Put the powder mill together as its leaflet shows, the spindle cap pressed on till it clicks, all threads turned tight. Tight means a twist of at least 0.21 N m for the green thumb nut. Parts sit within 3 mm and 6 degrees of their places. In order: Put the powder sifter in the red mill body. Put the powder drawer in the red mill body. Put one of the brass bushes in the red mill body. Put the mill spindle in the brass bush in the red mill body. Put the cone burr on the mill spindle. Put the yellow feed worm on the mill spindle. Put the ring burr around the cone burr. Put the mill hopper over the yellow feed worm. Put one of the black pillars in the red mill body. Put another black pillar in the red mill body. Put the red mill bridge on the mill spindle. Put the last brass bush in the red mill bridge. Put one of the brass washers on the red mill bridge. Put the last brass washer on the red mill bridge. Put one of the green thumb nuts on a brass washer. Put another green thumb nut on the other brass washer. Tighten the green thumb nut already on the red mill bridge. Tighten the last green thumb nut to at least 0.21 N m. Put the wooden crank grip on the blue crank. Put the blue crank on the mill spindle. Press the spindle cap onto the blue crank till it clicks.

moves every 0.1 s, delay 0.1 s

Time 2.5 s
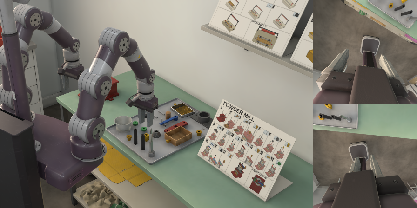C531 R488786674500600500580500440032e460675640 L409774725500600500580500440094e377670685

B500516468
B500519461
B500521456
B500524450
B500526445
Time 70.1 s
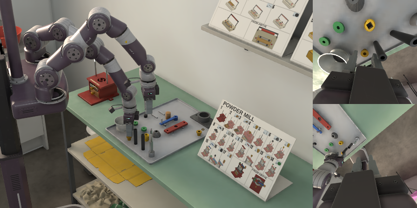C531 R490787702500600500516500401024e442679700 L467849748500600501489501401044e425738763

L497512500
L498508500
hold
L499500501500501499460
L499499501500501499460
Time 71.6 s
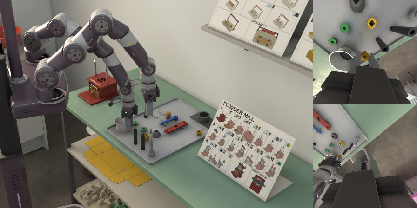C531 R491792705500600500516500401027e445682702 L466840753501600500477501403026e424728766

R503540522 L498459536501521501500
R502536520 L497459535501521501500
R501528516 L498458534501521501500
R500519511 L497458534500521501500
R499511507 L497459535500521501500
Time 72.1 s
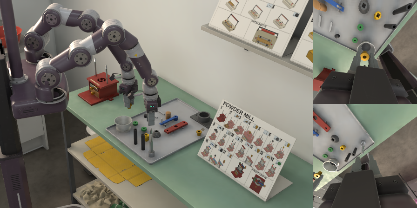C531 R492811714499600500516500401027e455696708 L466818771501600500442501418026e420708778

R499505503 L498458535500521501500
R499501501 L498458535501520501500
L498459534501520500500
L499460534500520500500
L499465529500518501500
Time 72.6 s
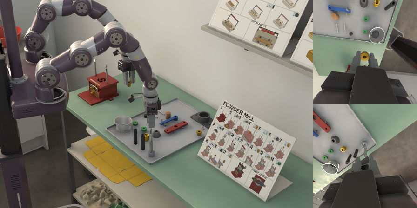C531 R493815716500600500516500401027e456698710 L466795791501600500414501449026e412691790

R499499501 L498471524501515501500
L499478518501511500500
L499487511500507500500
L499493505
hold
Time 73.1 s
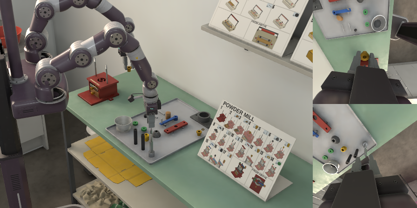C531 R493815716500600500516500401027e456698710 L466783801500600500405500468026e409686794

hold
L499499500
R499499500500499500500
R502499501500496500500
R506499502500493500500
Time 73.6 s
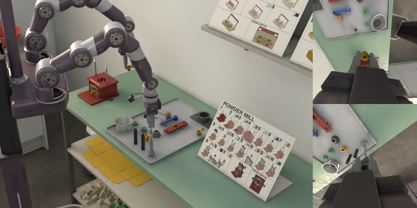C531 R493815716500600500518500402027e456698710 L466783801500600500405500468026e409686794

R511499504500487500500
R516499506500480499500
R521499507500475499500
R523499507500473500500
R524499508500472500500
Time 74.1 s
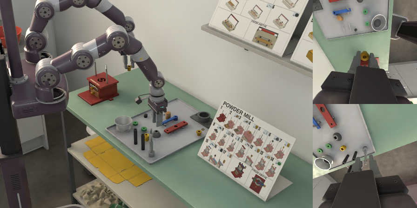C531 R501815719500600500548500412027e458702711 L466783801500600500405500468026e409686794

R524499508500472499500
R524499508500472499500
R522499507499474499500
R519499506500477499500
R515499505500481499500
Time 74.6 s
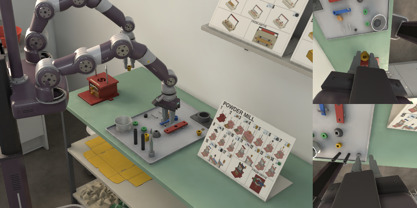C531 R515815723500600500586500450027e462714712 L466783801500600500405500468026e409686794

R510499504500487500500
R506499503500492500500
R502499501500496499500
R500498500
hold
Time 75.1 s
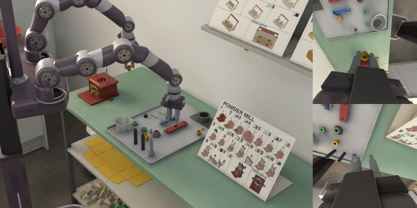C531 R519815724500600500593500463027e463718713 L466783801500600500405500468026e409686794

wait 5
R498499499
hold
hold
R499499500
hold
R496499499500501500500
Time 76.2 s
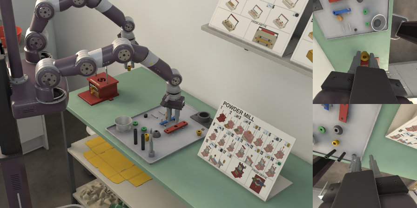C531 R519815724500600500593500462027e463717713 L466783801500600500405500468026e409686794

R492498497500504500500
R484498495500508500500
R474498492500513500500
R465498489500518500500
R460498487500521501500
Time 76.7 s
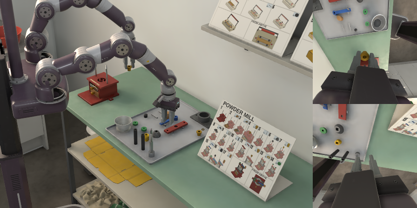C531 R509815721501600500584499446027e460708711 L466783801500600500405500468026e409686794

R461498487500520501500
R468498489499517501500
R476499492499513501500
R484499495500508501500
R490499497500504501500
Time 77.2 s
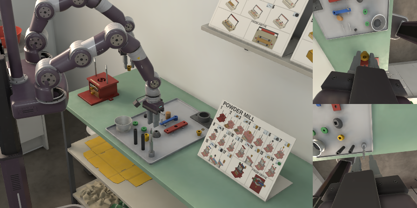C531 R494814716500600499566500425027e456699709 L466783801500600500405500468026e409686794

R495499499500502501500
hold
hold
R497504499500502500500
R496510499500504500500
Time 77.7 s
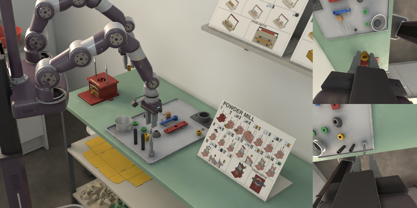C531 R493815715499600499564500423027e456699709 L466783801500600500405500468026e409686794

R496517500500504500500
R496522500500503500500
R497525500
R499525500
R499524500
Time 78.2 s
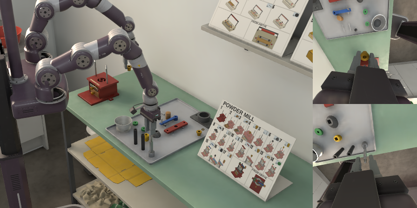C531 R492826715498600499560501420027e459706710 L466783801500600500405500468026e409686794

R498523500
R498517500
R499511500
hold
R499501500
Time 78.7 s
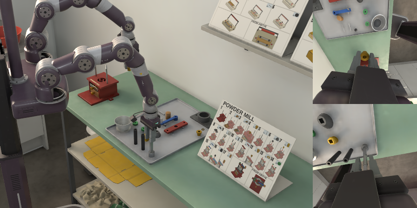C531 R492835715498600499560501420027e462715710 L466783801500600500405500468026e409686794

hold
R499499500500500500474
hold
hold
hold
R498498500
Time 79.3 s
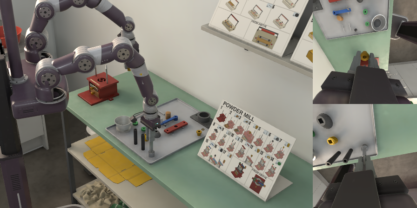C531 R492836715499600499560500420011e463715710 L466783801500600500405500468026e409686794

R498492500
R498484501
R498471501
R496460503
R489453509500501500500
